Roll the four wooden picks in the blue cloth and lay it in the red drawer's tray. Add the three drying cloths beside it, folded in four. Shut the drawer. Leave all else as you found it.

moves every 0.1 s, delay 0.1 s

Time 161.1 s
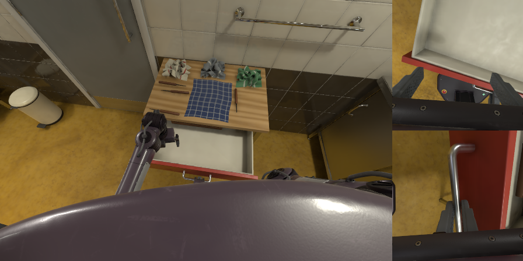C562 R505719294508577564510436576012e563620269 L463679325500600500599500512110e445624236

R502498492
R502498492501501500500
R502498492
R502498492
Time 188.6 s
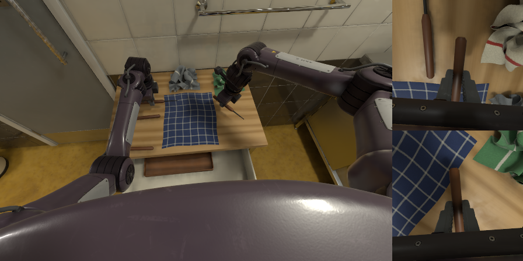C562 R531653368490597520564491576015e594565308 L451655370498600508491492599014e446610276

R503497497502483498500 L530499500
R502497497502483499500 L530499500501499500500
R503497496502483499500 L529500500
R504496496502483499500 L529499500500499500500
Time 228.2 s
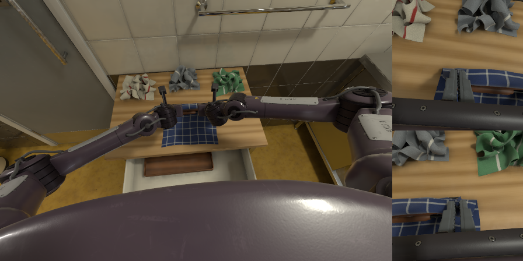C562 R513655366491568572599500511007e594576304 L470655363491569572599500512002e403598271

R501502495504500500500 L500503494504500500500e497491507
R500501496502499500500
L500500498
hold
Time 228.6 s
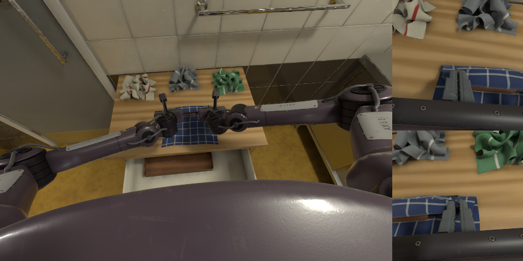C562 R513657364491565576599500512007e594575305 L470657361491565575599499512002e401595273

hold
hold
hold
R500500500 L500500500
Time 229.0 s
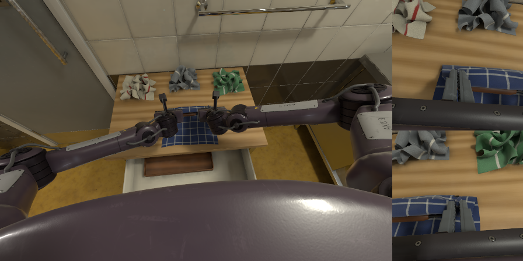C562 R513657365490565576599500512007e594575305 L470657361491565575599499512002e401595273

R500500501
hold
hold
hold
R500499496 L500499496
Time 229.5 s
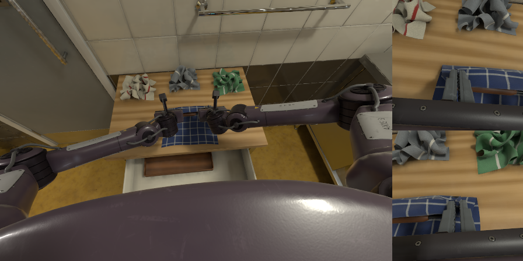C562 R513657365490565576599500512007e594575305 L470657361491565575599499512002e402595273

R500499493 L500499493501500501500
R501500491501501500500 L500500491
R501501490 L501501490
R501503490 L501503489501501500500
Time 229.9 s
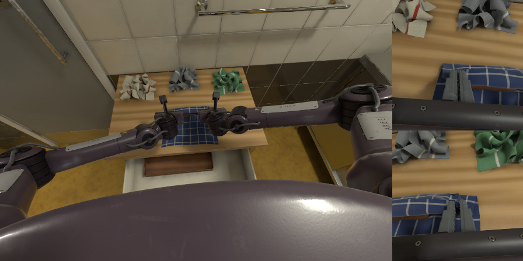C562 R514657362491564576599500511007e594575304 L470657358490565576599500512002e401594273

R501504491 L501504490
R501504493 L501505492
R500503495 L501504494
R500502496
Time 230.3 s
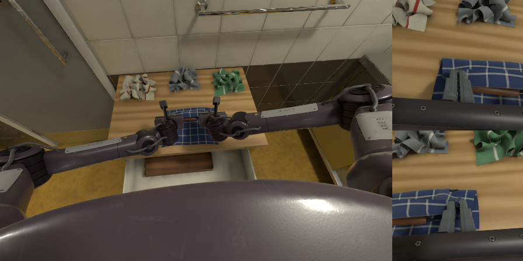C562 R514659359491564576599500511007e594575305 L471659355491564576599500512002e400594273

hold
hold
hold
R500499499500500500522 L500500499500500500527
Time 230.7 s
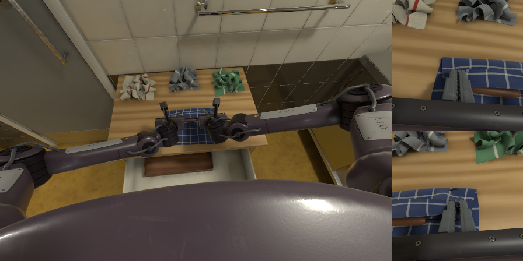C562 R514659359491564576599500511007e594575305 L471659355491564576599500512002e400594273

hold
hold
hold
hold
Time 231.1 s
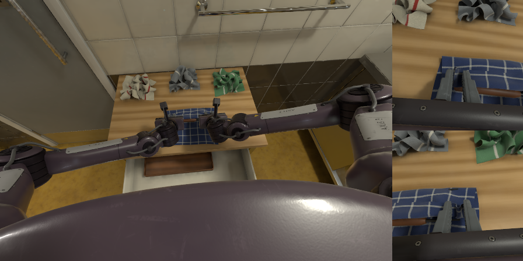C562 R514659359491564576599500511029e594575305 L471659355491564576599500512029e400594273

hold
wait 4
R504498498 L496498496
R508497496e505494499 L493496493
R509492491499499499500e509494496 L492492489499499500500
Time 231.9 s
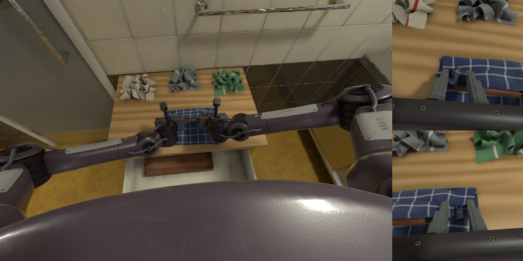C562 R515659358491564576599500511029e595574304 L470659354491564576599500512029e399593272

R508487486497499499500e513496492 L494488485497499500500
R506484483495500499500 L495485482496500500500
R503484481495500500500 L497484480495500499500
R501490477494500500500 L498488477494500499500
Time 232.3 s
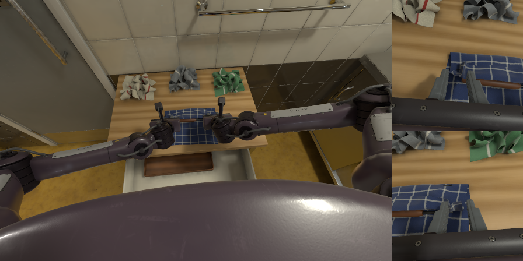C562 R518653352491568572599500512029e602573299 L467653347491568573599500512029e394593266

R500495474494500499500 L499494475494500500500
R500502474494500499500 L500500474494500500500
R500507474494500499500 L501506474494500499500
R499508473495501499500e498512495 L501509474494500499500
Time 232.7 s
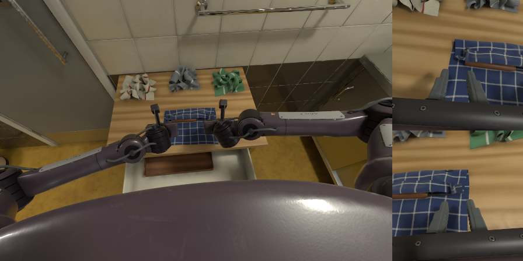C562 R519652341492575566599500512029e605579294 L467652336492575566599500512029e393598257

R499508474495501499500e497512495 L501509474495500500500
R499508476495500499500e498513493 L501508476495500500500
R499508478495500499500e499514494 L501507478495500499500
R499506482496500500500 L501506483496500499500
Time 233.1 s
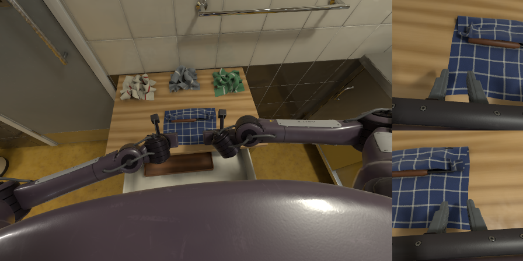C562 R518656331493580560599499512029e604584292 L468656326493580560599500512029e392600251

R499503488 L501504488498500500500
R500502494499500500500 L501502493
L501500498499499500500
hold
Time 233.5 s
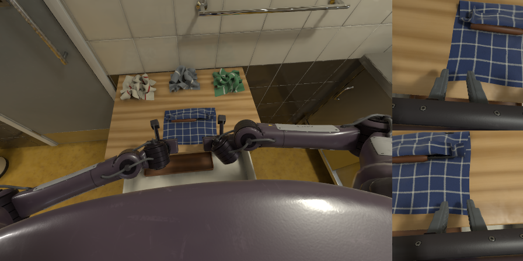C562 R518658326493582557599500512029e604585291 L468657322493582557599500512029e392601249

L500500498500500500500
hold
hold
R500506499497500499500 L499507501498500500500
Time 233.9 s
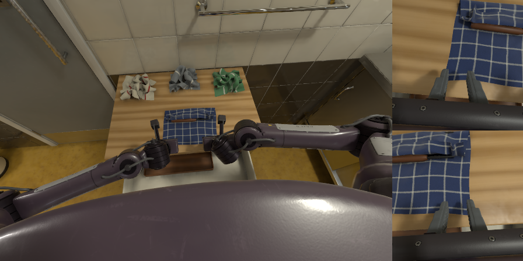C562 R518658326493582557599500512029e604585291 L468657322493582557599500512029e392601249

R501513499495500499500 L498514501496500499500
R501516500495500500500 L498517500495501499500
R501515500495500500500 L497515501495501499500
R501509499 L498509500497500500500
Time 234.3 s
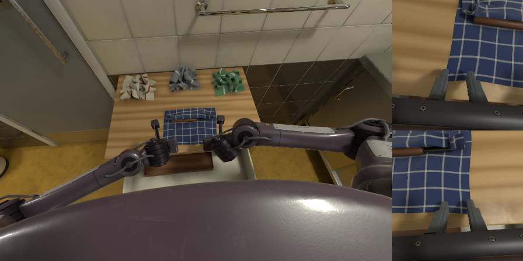C562 R518663327494586551599500512029e602589290 L467663322494585552599500511029e397607242

R500502499499500500500
L500499499500500500500
R500499499
hold
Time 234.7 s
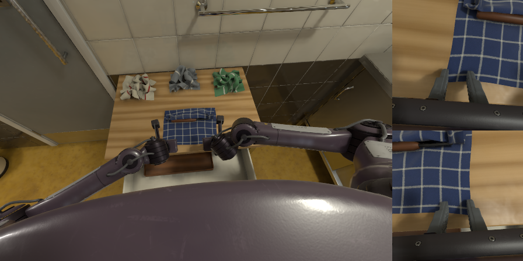C562 R518665327494587550599500512029e602589290 L467665322494587550599500511029e398608242

hold
R500501500 L500501500
L500502501
R500501501 L500502501
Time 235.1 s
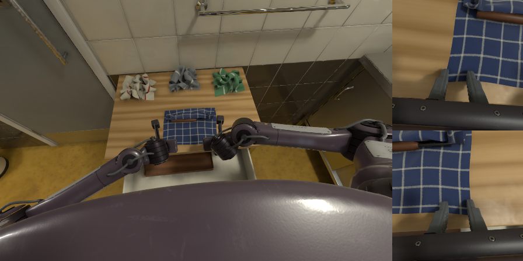C562 R519665327494587550599500512029e602589290 L467665323494586550599500511029e398608242

R500502501 L500502500
R500502500
R499502500 L500503500
R497502500 L502503500
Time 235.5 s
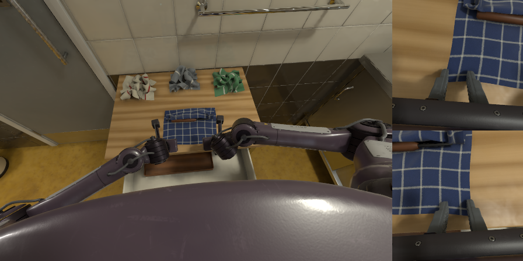C562 R518666328494586550599500512029e602589291 L467665324494586550599500512029e398608243

R495502499 L505502500
R494502499 L507503500
R494503499 L507503500
R496503498
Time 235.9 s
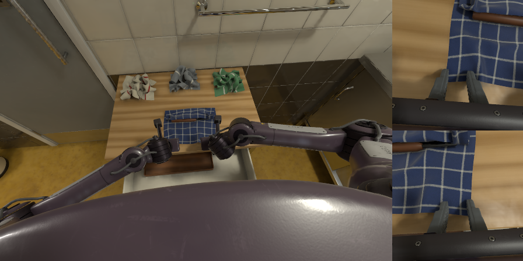C562 R516666328494586550599500512029e600591291 L469665324494586550599500512029e400609244

hold
hold
R500503499499500500494 L501503498499500500494
hold
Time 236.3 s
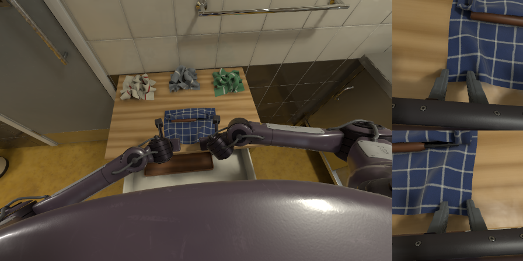C562 R515666328494586550599500512029e599591291 L470665324494586550599500512029e400609244

L500503499
hold
R500503498500500500494 L499504499500500500494
hold
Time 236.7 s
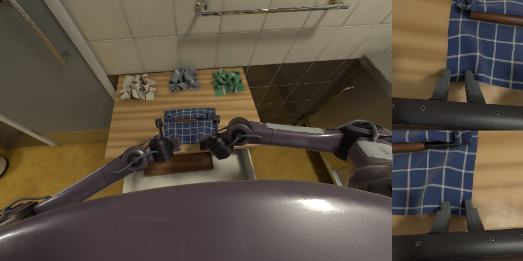C562 R515666328494586550599500512018e599591291 L470665324494586550599500512017e400609245

R501503499499500499494 L499504499500500500494
hold
R500504499499500500496 L499504499499500501497
L499503499
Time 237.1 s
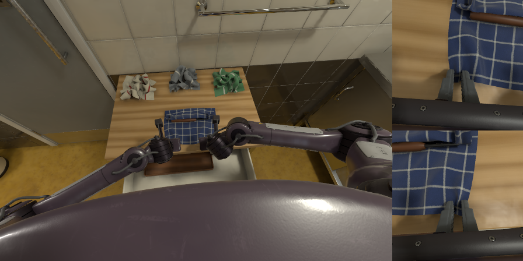C562 R515666328494586550599500512006e599592291 L470665324494586550599500512008e400609245

R501503499500500500497 L499503498499500500497
hold
hold
L500504499
hold
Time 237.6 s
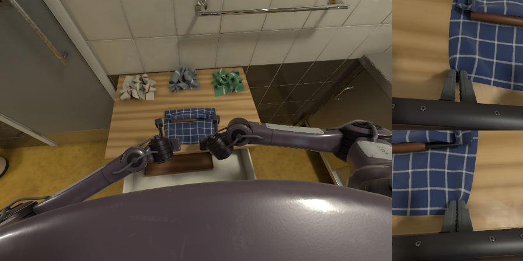C562 R515666328494586550599500512002e599591291 L470665324494586550599499512006e400609244

L499503498
R501504499
hold
L499504499
R501503499
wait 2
R501501500 L499501500
R501499502 L499499502
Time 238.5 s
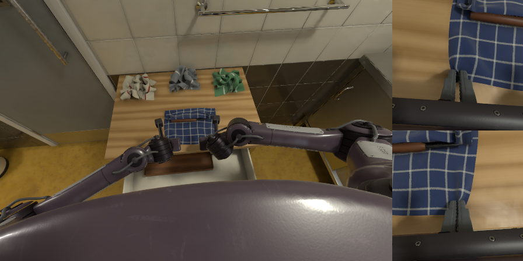C562 R515666328494586550599500512002e599591291 L470665324494586550599499512006e400609244

R501495505 L500495504
R500490506 L501490504
R500488506499500500500 L501487505
R500487507 L500487506500500501500
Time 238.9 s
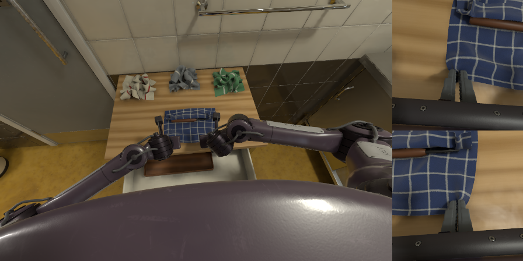C562 R515663330494587550599500512002e598593290 L470662326494587549599500512006e404612242

R500487508 L500488507
R500488509 L500488509
R499489510499500499500 L500488509499500500500
R498489510498500499500 L499489509498500500500
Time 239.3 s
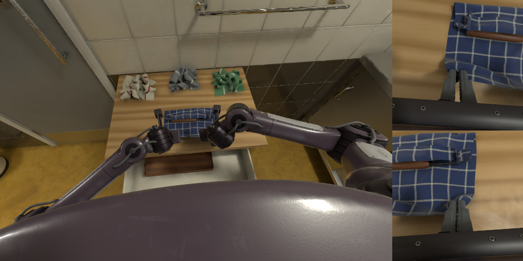C562 R515657334494587549599500512002e596594291 L470657330494587549599501512006e410616240

R499489510 L498490510
R499489510499500500500 L498490510499500500500
R499490510498501500500e492496510 L499490509498500500500
R498490510e491494512 L499490509498500500500
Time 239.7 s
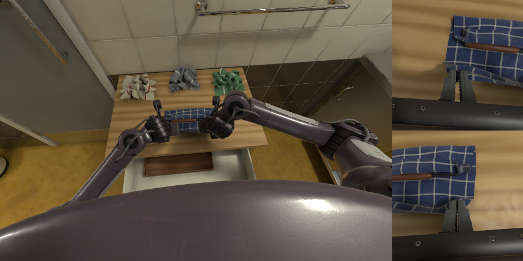C562 R515653339495588546599500512002e592594294 L469653335494588547599501512006e420620239

R498489511498500500500e493491513 L499490510499500500500
R499490510e495486514 L499490511499500500500
R499491510498500499500e495483516 L499490511498500500500
R499492511498500499500e494483515 L499491511497500500500
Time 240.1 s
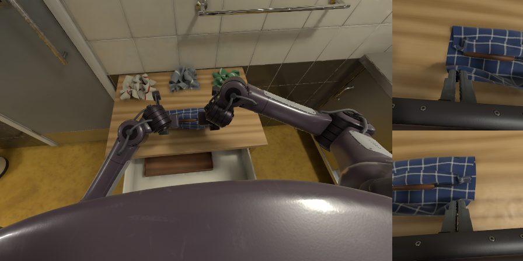C562 R514649344495590544599500512002e590588300 L468648339494590544599501511006e429622242

R498491512497500500500e495483514 L498492511
R498492512497500500500e495483513 L498492511498500500500
R498492511498500500500e495482512 L498492512498500500500
R499492511498500500500e495483511 L499492512498500500500
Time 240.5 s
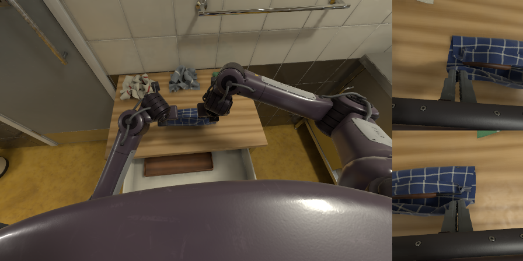C562 R513645349495592540599500512002e588580306 L468645345495591540599501511006e437623246

R499492511498500500500e496486509 L499493510498499500500
R498493509498500500500e494488508 L499494509498499500500
R498495506e495491506 L499495507
R499496504499500499500e497493505 L499496504
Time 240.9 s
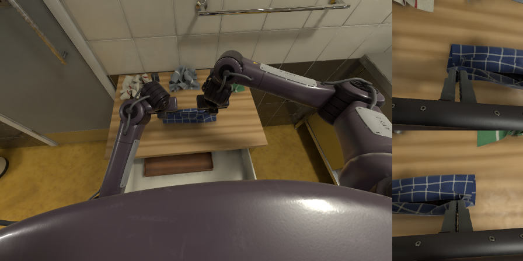C562 R512642354496593537599500512002e586575309 L467642350495593537599501512006e441622251

R500497502e497494504 L499497501500500499500
Re499499501
hold
hold
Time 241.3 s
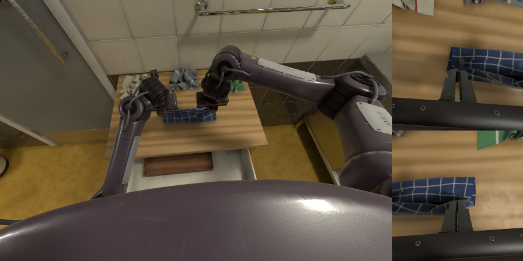C562 R513642355496593536599499512002e585574310 L467642351495593537599500512006e443622252

hold
hold
hold
hold
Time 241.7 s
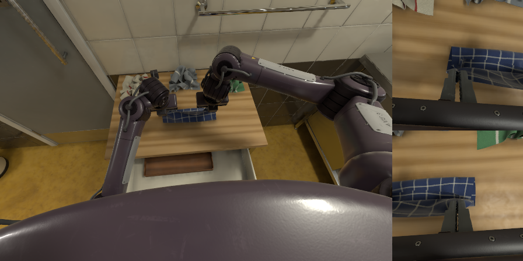C562 R513642355496593537599499512002e585574310 L467642351495593537599500512006e442622252

hold
hold
hold
hold
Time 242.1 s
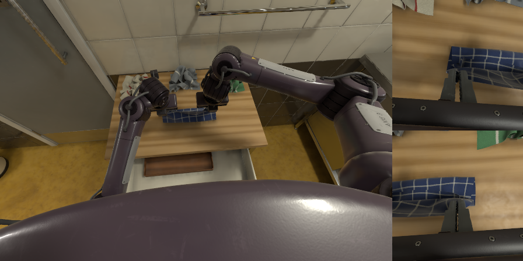C562 R513642355496593537599499512002e585574310 L467642351495593537599500512006e442622252

hold
R500498500 L499498500
R500496501e500493503 L499497502499500500500
R500495503500500501500e500489504 L498495503
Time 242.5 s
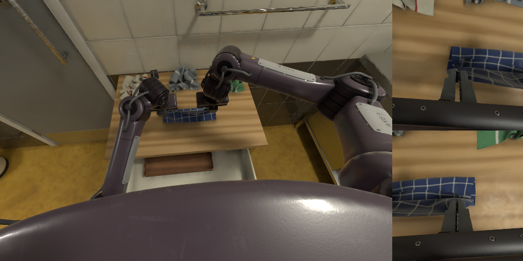C562 R513642356496593536599499512002e585572310 L467641351495593537599500512006e443622253

R501494504e500490503 L498494504499500500500
R501493505499500500500e499489504 L497494505
R500493506e498490504 L497494505499500500500
R499495507e497492504 L497495507
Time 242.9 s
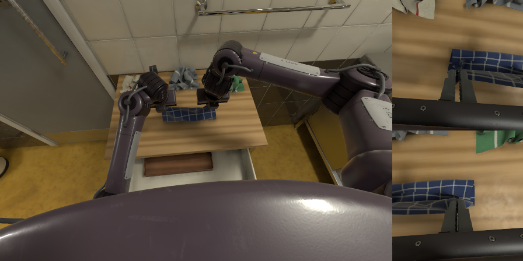C562 R513639358496593536599500512002e585568312 L466639353495593535599500512006e446621255

R500497508499499500500e496491504 L498497508499500500500
R500498508e496494503 L498499507
R499498507499500500500e495492504 L498499507
R500499504e494492504 L498499505500500500500
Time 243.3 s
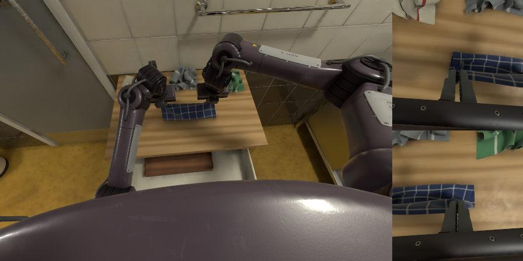C562 R512638362495594534599501512002e584564313 L465638357496594534599500512006e446619259

R499499503e496494503 L499499503
L499499501500500500500
hold
R501499499
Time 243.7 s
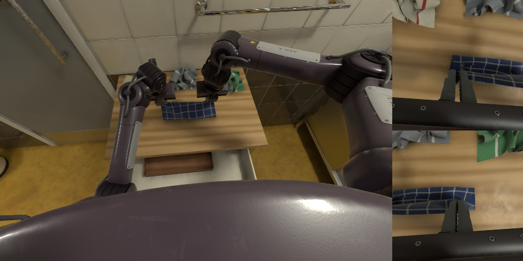C562 R512638363495594534599501512002e584562314 L465638359496594534599500512006e447619260

hold
R500499499
hold
R500500501 L499500501
R500501503 L499501503
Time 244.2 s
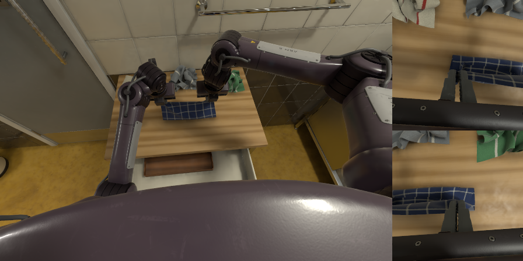C562 R512638363495594534599501512002e584562314 L465638359496594534599500512006e447619260

R500503506499500499500 L498503506499500500500
R499504508 L497504508
R499505510499501499500 L497505510499500500500
R499507511 L498507511499500500500
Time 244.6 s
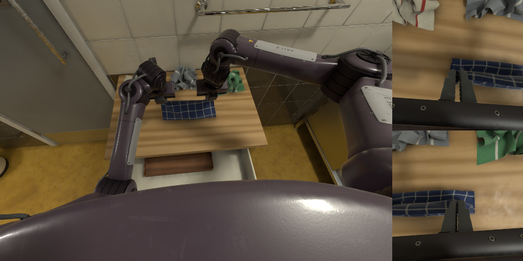C562 R512640367496594533599500512002e581563315 L465640362496594533599500511006e446617264

R499508511499500500500 L498508511499500500500
R499509510498500500500 L498509510498500500500
R499510510498500499500 L498509510498500500500
R500510510498500499500 L498510510498499500500
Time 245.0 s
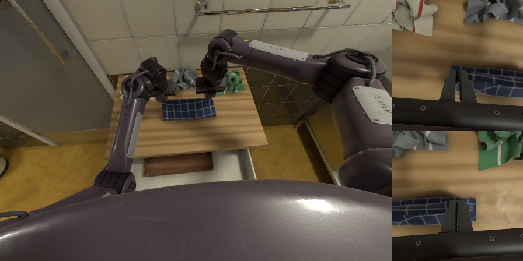C562 R511644372497595530599500511002e576564316 L464644367497595530599500511006e445615268

R499510509498500500500 L498511509
R499510508 L498511508499500500500
R500512506499500500500 L498512507498500500500
R500513505498500499500 L498513505498500500500
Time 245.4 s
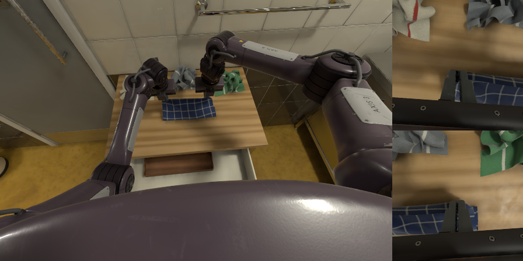C562 R511649377497596528599500511002e572566316 L464649372497596527599500512006e444612272

R500514504 L498513503
R500514503499500500500 L498514503499500500500
R500514502499500500500 L499514503499500500500
R501514502499500499500 L499514502499500500500
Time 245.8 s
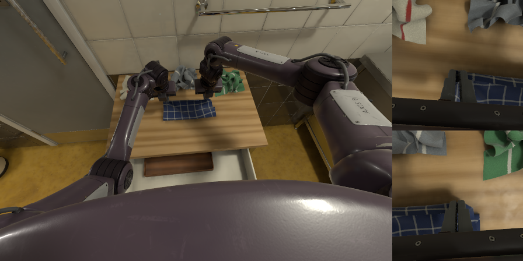C562 R511656379497597525599500511002e568569316 L463656374497597525599500512006e444611274

R500514501499500500500 L498514500499500500500
R500513499499500500500 L498513499499500500500
R501510499 L499510499499500500500
R501506499499500500500 L500507499
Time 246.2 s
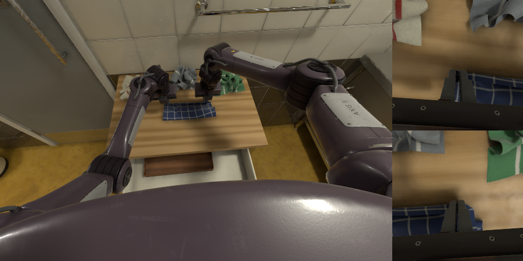C562 R511662379497597523599500511002e565571316 L463662375498597523599500512006e443610275

R501503498
L499500498
hold
L499500499
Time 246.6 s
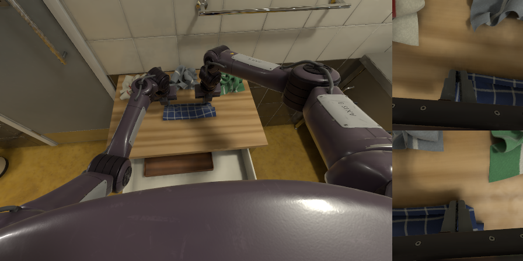C562 R511664379497597522599500512002e565572316 L463664374498597522599500512006e443610275

hold
L499499499
R501500500 L499500499
R500503501500499499500 L499502500500500501500
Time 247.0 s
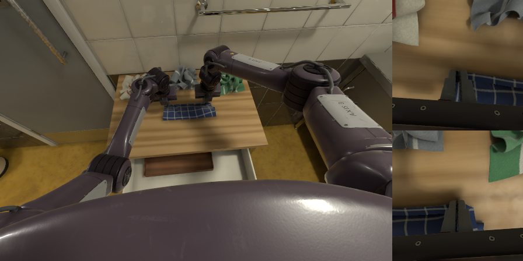C562 R511664380497597522599500511002e564572316 L463664375498597522599500512006e443610275

R500504501 L499502501
hold
L499500499
hold
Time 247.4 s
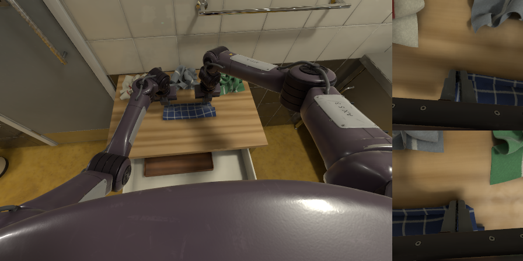C562 R511665380497598522599500512002e563572316 L463665375497597522599500512006e443610276

hold
R503499499501500500528 L498500499500500500524
R505499500 L497500499
R506499500 L496500499
